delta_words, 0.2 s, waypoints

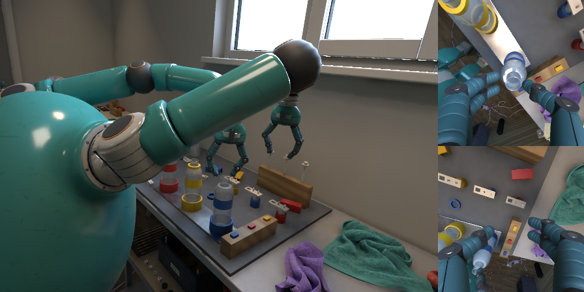R 217 252 782, 1 100 -1, 88 -1 -47, 51, tips 0 -34 145, 12 34 147, -12 33 146. L 41 296 692, -5 100 1, 100 5 5, 34, tips 0 26 145, 12 -25 147, -12 -25 146. Base. Camera 510, 2 31 95, 100 -8 0

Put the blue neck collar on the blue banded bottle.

R left 42 down 35 away 24 ccw 5 open 1t500499500i500500500m500500500 L left 26 up 23 away 19 tipaway 0 open 1t500500500i500500500m500500500 B500500500
